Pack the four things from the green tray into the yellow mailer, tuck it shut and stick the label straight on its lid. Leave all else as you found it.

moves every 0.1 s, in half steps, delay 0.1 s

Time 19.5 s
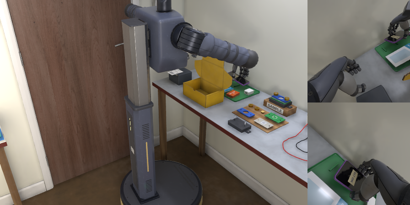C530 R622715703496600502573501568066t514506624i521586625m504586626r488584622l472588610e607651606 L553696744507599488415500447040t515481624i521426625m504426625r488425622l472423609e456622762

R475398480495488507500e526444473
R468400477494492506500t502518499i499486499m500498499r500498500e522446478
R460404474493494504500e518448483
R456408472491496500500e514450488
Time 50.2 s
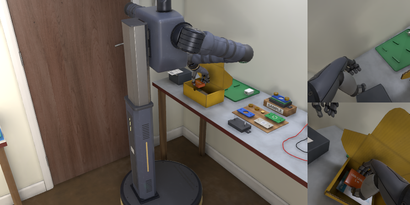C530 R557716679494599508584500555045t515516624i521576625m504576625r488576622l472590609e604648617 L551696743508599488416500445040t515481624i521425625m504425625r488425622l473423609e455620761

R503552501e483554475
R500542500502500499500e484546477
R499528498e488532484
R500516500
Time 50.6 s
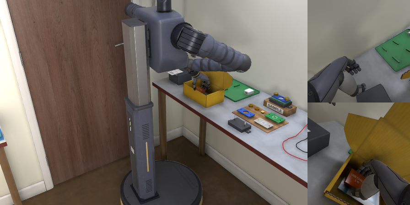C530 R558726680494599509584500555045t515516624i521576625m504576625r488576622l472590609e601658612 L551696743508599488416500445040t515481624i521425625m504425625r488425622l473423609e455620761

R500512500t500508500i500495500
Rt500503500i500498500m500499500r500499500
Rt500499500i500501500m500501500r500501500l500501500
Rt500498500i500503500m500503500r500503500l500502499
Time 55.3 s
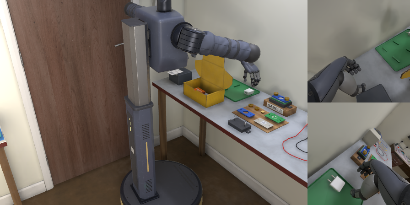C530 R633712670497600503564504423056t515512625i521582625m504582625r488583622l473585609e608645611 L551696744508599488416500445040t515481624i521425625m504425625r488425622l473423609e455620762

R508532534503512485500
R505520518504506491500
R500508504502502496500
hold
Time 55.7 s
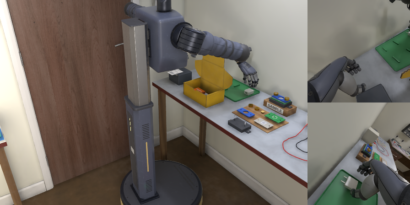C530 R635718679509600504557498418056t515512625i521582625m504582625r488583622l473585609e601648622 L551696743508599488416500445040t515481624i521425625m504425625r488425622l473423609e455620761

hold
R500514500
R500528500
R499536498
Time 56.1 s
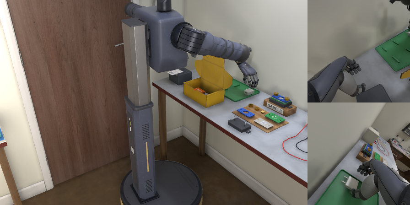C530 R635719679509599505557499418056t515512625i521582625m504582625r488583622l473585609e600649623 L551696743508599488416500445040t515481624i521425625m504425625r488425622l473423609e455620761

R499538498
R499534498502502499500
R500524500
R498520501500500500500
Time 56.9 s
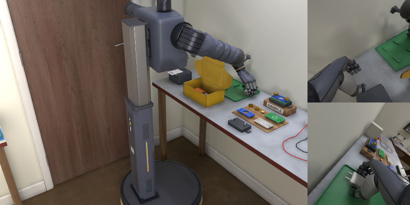C530 R635731679510599505556499417056t515512625i521582625m504582625r488583622l473585609e595654625 L551696743508599488416500445040t515481624i521425625m504425625r488425622l473423609e455620761

Rt500505500i500495500m500495500r500495499l500494500
Rt500505500i500495500r500495500l500494500
Rt500504500i500495500m500501500r500495500l500494500
Rt500504500i500495500m500502500r500495500l500494500
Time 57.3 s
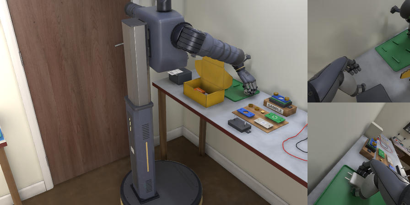C530 R635730678510599505556499417048t515516625i521578625m504579625r488578621l473579609e595654625 L551696743508599488416500445040t515481624i521425625m504425625r488425622l473423609e455620762

Rt500504500i500495500r500495500l500494500
Rt500504500i500495500r500495500l500495500
Rt500504500i500495500r500495500l500495500
Rt500505500i500495500r500495500l500495500
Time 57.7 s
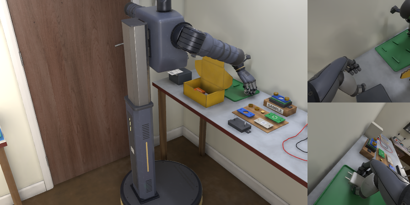C530 R635731679510599505556499417041t515520625i521572625m504581625r488572621l472572609e595654625 L551696743508599488416500445040t515481624i521425625m504425625r488425622l473423609e455620761

Rt500504499i500499500m500499500r499500500l500503500
Rt500508498i500498499m500498500
Rt500512497i500496498m500497499r500501500
Ri500494499m500497500r501499500
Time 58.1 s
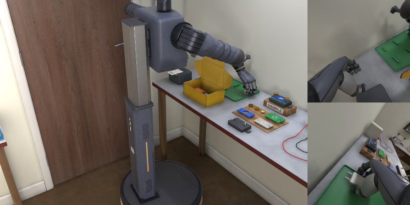C530 R635730679510599505556499417039t515521624i521571626m504580625r487571622l472571609e595654625 L551696743508599488416500445040t515481624i521425625m504425625r488425622l473423609e455620761

Ri500492499m500497500r501497499l500499500
hold
hold
Ri499492498m500499500
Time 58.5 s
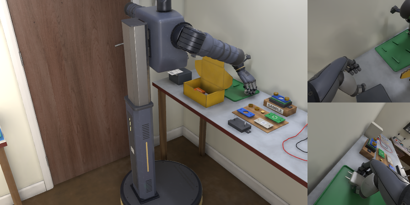C530 R635730678510599505556499417037t515523624i521572626m504578625r488571621l472572609e595654625 L551696743508599488416500445040t515481624i521425625m504425625r488425622l473423609e455620762

hold
R500498500
R500480500501498502500
R500456496502494503500
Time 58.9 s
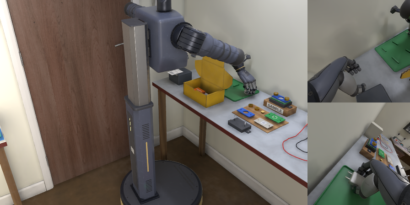C530 R635730679509599505556499417036t515523624i521571625m504577625r488571621l472572609e595654625 L551696743508599488416500445040t515481624i521425625m504425625r488425622l473423609e455620762

R498436480505482509500
R492424458506470515500
R484424428504466519500
R474430406502466520500e553460371
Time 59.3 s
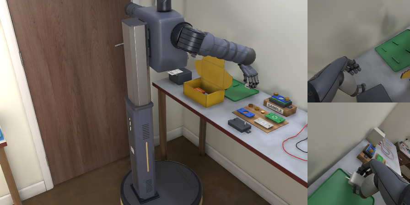C530 R633716673501600509569506428036t515523624i521571625m504577625r488571621l472572609e605649612 L551696744508599488416500445040t515481624i521425625m504425625r488425622l473423609e455620761

R464442396500466516500e538462365
R455454392499468514500e522468373
R445466391498470513500
R435474394497468511500
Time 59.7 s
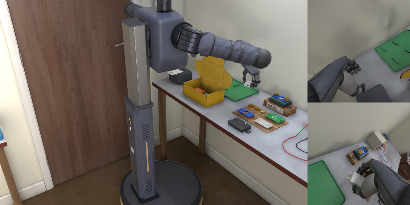C530 R624704650487599508583515446036t515523624i521571625m504577625r488571621l472572609e614642584 L551696743508599488416500445040t515481624i521425625m504425625r488425622l473423609e455620761

R421484405496466509500
R405490423497464506500e486488423
R389498455498460504500e491498464
R380504488499454498500e499514505
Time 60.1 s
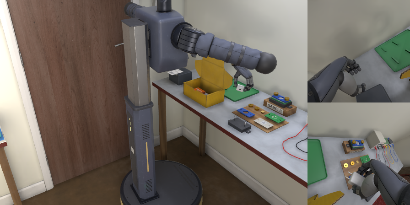C530 R606700631482598502593518469036t515523624i521571625m504577625r488571621l472572609e612638562 L551696743508599488416500445040t515481624i521425625m504425625r488425622l473423609e455620761

R380510524501452495500e505530553
R388510554504452495500e505538589
R398514576508448493500e502538609
R411516585511446491500e494532611
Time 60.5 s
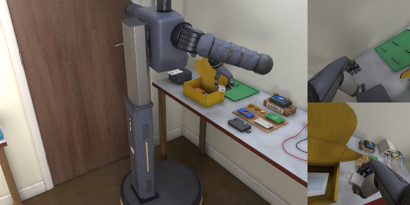C530 R581702638486599498599514506036t515523624i521571625m504577625r488571621l472572609e612644572 L551696743508599488416500445040t515481624i521425625m504425625r488425622l473423609e455620761

R430520583515448489500e492520592
R453522575517450490500
R475524558516458491500
R492522539514468492500
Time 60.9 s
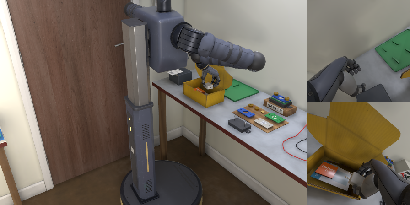C530 R567707656493600505590504544036t515523624i521571625m504577625r488571621l472572609e611649592 L551696744508599488416500445040t515481624i521425625m504425625r488425622l473423609e455620761

R499514519510482497500
R500504504504494500500
hold
hold
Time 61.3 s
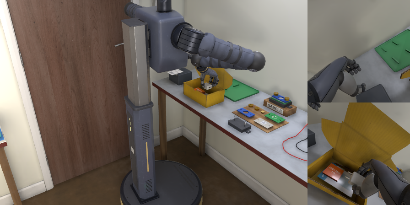C530 R566709660495599509584499554036t515523624i521571625m504577625r488571621l472572609e611649593 L551696743508599488416500445040t515481624i521425625m504425625r488425622l473423609e455620761

R507512505
R515524510e499502498
R515534510500502500500e498506501
R512542509e494512501
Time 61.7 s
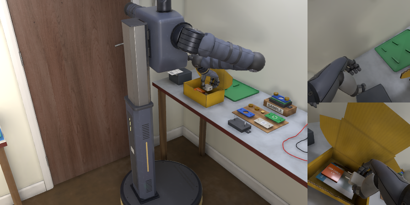C530 R568713661495599509584499554036t515523624i521571625m504577625r488571621l472572609e611649592 L551696743508599488416500445040t515481624i521425625m504425625r488425622l473423609e455620761

R505550504e490520499
R501550502e490524499
R500538500e492520498
R500524500e495512499
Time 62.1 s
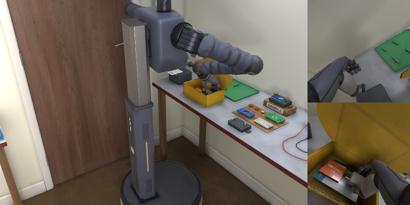C530 R569724662495599509584499554036t515523624i521571625m504577625r488571621l472572609e609653592 L551696743508599488416500445040t515481624i521425625m504425625r488425622l473423609e455620761

R499516498
R500512500t501507499i500494499r500499500
Rt500502500i500498500
Rt500499500i500501500m500501500r500501500l500501500
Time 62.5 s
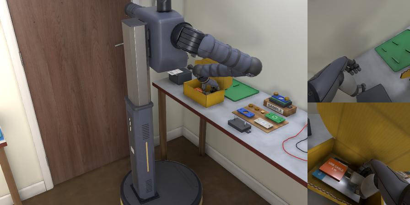C530 R569727662495599510584499554037t515522624i521571625m504577625r488571621l473572609e608655592 L551696743508599488416500445040t515481624i521425625m504425625r488425622l473423609e455620761

R501500497t500498500i500502500m500503500r500502500l500502500
Rt500497500i500503500m500504500r500504500l499504500
Rt500496500i500504500m500505500r500505500l499505500
Rm500501500
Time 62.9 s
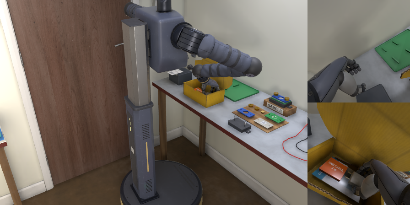C530 R569727662495599509584499554042t515520624i521574625m504580625r488574621l473574609e608655592 L551696743508599488416500445040t515481624i521425625m504425625r488425622l473423609e455620761

Rm500498500l499503500
Rl499502500
hold
hold
Rl500501500
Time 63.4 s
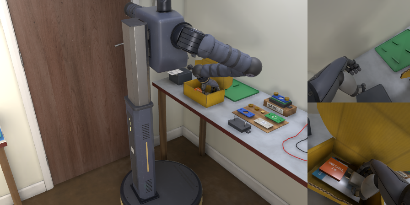C530 R569727662495599509585499553046t515517624i521577625m504579625r488577621l473579609e608655592 L551696743508599488416500445040t515481624i521425625m504425625r488425622l473423609e455620761

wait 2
R500496500 L500496500
R500486500l499500500e501484502 L500486500e500486500
R500470500l499499500e501466502 L500470500e503468501
R500456500t500498500i500502500r500502500l500503500e500456500 L500456500e500458500
R499448498e502456499 L499448498e497456499
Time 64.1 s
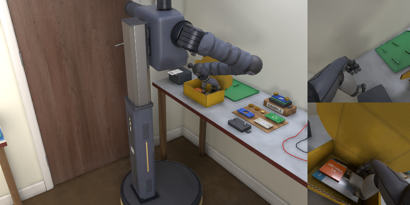C530 R569723662495599510585499553046t515517624i521577625m504579625r488577621l472579609e608652592 L551693743508599488416500445040t515481624i521425625m504425625r488425622l473423609e455617761

R499450498t500498500i500502500r500502500e502456499 L499450498e497458499
R500458500e500458500 L500458500e500460500
R501460502i500501500r500501500e500460500 L500460500e500460500
R501460502e500460500 L500458500e500460500
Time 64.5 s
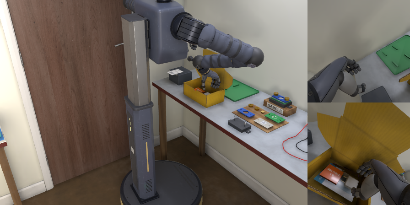C530 R569713662495599510585499553049t515515624i521579625m504579625r488579621l472582609e608642592 L551682743507599488416500445040t515481624i521425625m504425625r488425622l473423609e455607761

R500462500e500460500 L500460500e501460502
R500460500e500460500 L500460500e503460501
R500464500e498462501 L500466500e503460501
R500476500e498468501 L500478500e506466503
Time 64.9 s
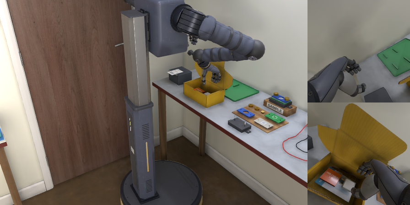C530 R569704662495599510584499553049t515515624i521579625m504579625r488580621l472582609e608633592 L551673743508599488416500445040t515481624i521425625m504425625r488425622l473423609e455598761

hold
R499500498 L500498500
hold
hold
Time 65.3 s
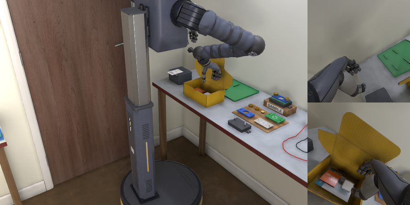C530 R569701662495599510585499553049t515515624i521579625m504579625r488580621l472582609e608629592 L551671743507599488416500445040t515481624i521425625m504425625r488425622l473423609e455594761

hold
R482476489502510499500t500506500i500494500m500494500r500494500l500494500 L513508490497500499500t500496500i500504500m500504500r500505500l500505500
R465450483504520500500t500501500i500498500m500498500 L529518481495498499500
R455426489499524505500t500506500i500497500r500494500l500495500e487516530 L536524475491500496500t500496500i500504500m500504500r500505500
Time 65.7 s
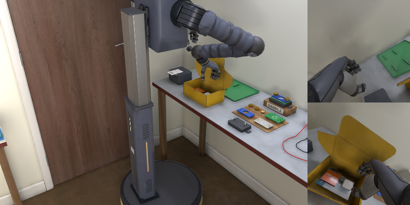C530 R567697661496599511587498549044t515517624i521576625m504576625r488577621l472579609e607630592 L553672742508599487416500445037t515479624i521427625m504427625r488427622l473426609e457595762

R454410501490526515500t500502500i500497500m500497500l500497500e489506545 L540528473486500492500i500501500m499500500
R467404519484516528500t500504500i500495500m500495500r500495500l500495500e497490539 L539530471483502487500t500493499i500503500m500501500
R486406531481504539500t500504500i500495500e518456527 L534526471481504483500t499500500i500500501m500500501
R511408535486486545500i500495500m500495500e539424492 L525520472482506480500t500496500i500502500m500502500
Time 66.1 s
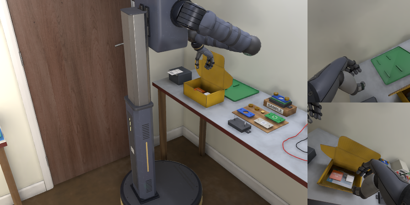C530 R558678662482598504592515536037t515521624i521572625m504573625r488571621l473573609e605631599 L562678735515596476416500446029t515474624i521431625m504429625r488430622l473428609e466598765

R529410534501470546500t500504500e539426450 L520514470482506480500t500502501i499500500m500501500
R545422523520462535500m500499500e525462407 L513510470480506481500i500501500
R553438509538460518500t500507499i500496499m500499500e512486380 L507508468480506481500
R553458500547466498500t500501500i500499500e499502374 L499504466481506483500
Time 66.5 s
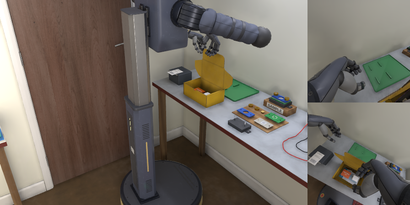C530 R564661668456590501575536556029t515525624i521568625m504569625r488569621l473571609e612619590 L566681729527588462414504450029t515475625i521431626m504430625r488430622l473428609e468601765

R549476497553476484500i500501500e486508382 L493502463479508484500t500501500
R540492502550488471500e477522407 L485502465477506488500i500499500
R530504508543498462500 L476504465477504492500
R518514515530510460500 L470508471481500495500
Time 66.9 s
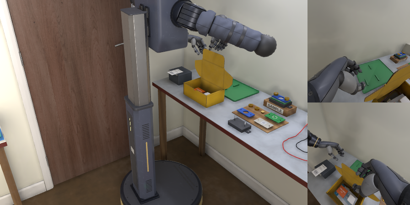C530 R575656669468590528567501574027t515526624i521568625m504568625r488569621l473571609e610620566 L564681720533578447412506453030t515476625i521431626m504430625r488430622l473428609e465604764

R510516522518520462500 L467512478485496497500
R501516527505528468500 L471516485488494500500
R496512525495534475500 L474518492491492500500
R493508520489532485500 L476522498496492500500
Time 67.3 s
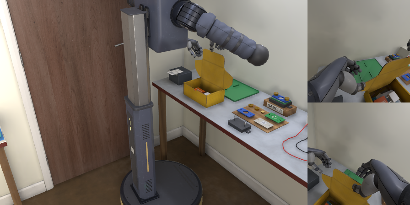C530 R577659674497592540574475562028t515526624i521568625m504568625r488569621l473571609e605632570 L558684715536572440413502450030t515476625i521430626m504430625r488430622l473428609e461606762

R492504514489524493500 L480520502498492501500
R494502506492512498500 L489512501
hold
hold
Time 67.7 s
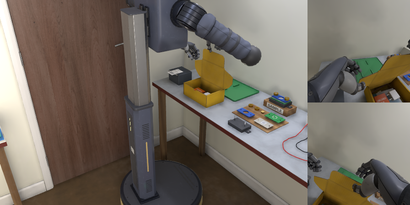C530 R576660677507594533581475553028t515526624i521568625m504568625r488569621l473571609e603639585 L554687716538571441416501446030t515476625i521430626m504430625r488430622l473428609e459607762

hold
R502510503
R502522508
R502528508e496504500
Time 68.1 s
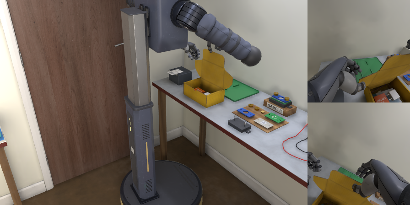C530 R577662677507594533581475553028t515526624i521568625m504568625r488569621l473571609e603639585 L554687715538571441416501446030t515476625i521430626m504430625r488430622l473428609e459607762

R502528508500502500500e497504502
R502526508
R502522508
R500512504
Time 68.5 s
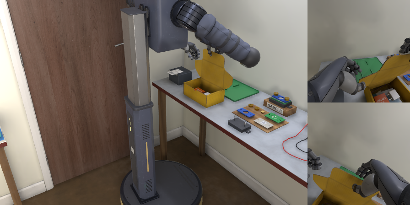C530 R577668679507594533582475552028t515526624i521568625m504568625r488569621l473571609e601640585 L554687715538571441416501446030t515476625i521430626m504430625r488430622l473428609e459607762

hold
hold
Rt500503500i500496500m500496500r500496500l500496500
Rt500504500i500495500m500495500r500495500l500495500
Rt500504500i500495500r500495500l500495500
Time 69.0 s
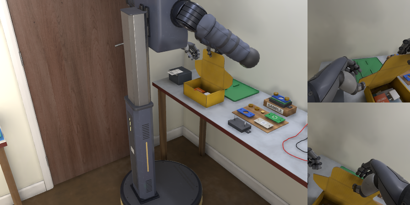C530 R577669679507594533582475552027t515526624i521568625m504568625r488568621l473570609e601641585 L554687715538571441416501446030t515476625i521430626m504430625r488430622l473428609e459607762

Rt500504500i500495500m500495500r500495500l500495500
Rt500503500i500495500m500495500r500495500l500495500
Rt500503500i500495500m500495500r500495500l500495500
Rt500504500i500495500m500495500r500495500l500495500
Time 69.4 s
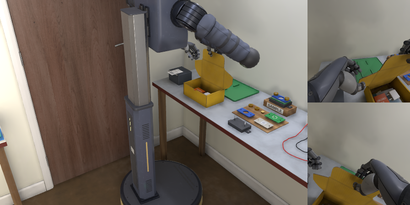C530 R577669679507594533582475552015t515531624i521561625m504561625r488562622l473564609e601641585 L554687715538571441416501446030t515476625i521430626m504430625r488430622l473428609e459607762

Rt500504500i500495500m500495500r500495500l500495500
Rt500504500i500495500m500495500r500495500l500495500
Rt500504500i500494500m500495500r500495500l500495500
Rt500504500m500495500r500495500l500495500
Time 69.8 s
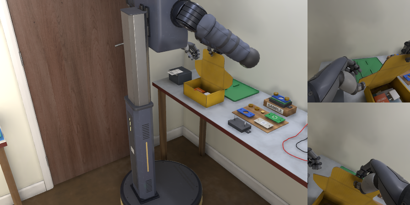C530 R577669679507594533582475552005t515535624i521555626m504555625r488555622l473557609e601641585 L554687715538571441416501446030t515476625i521430626m504430625r488430622l473428609e459607762

Rt500504500m500497500r500497500l500497500
Rt500505498i500496498m500499499r500494500l500495500
Rt501513495i499493497m500498498r500495500
Rt502521491i499489495m501496497r501497498l501498500
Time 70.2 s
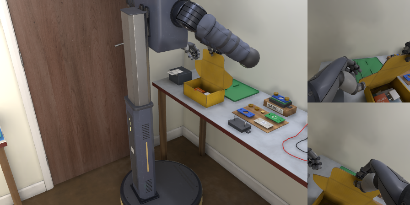C530 R577669679507594533582475552000t515537625i521552626m504552626r487551622l472553609e601641585 L554687715538571441416501446030t515476625i521430626m504430625r488430622l473428609e459607762

Rt502522491r501495498l501498499
R500500500501500497500t502522491i499489496m500496498
R495500496506500490500r501496498
R485502490512500481500r501495498
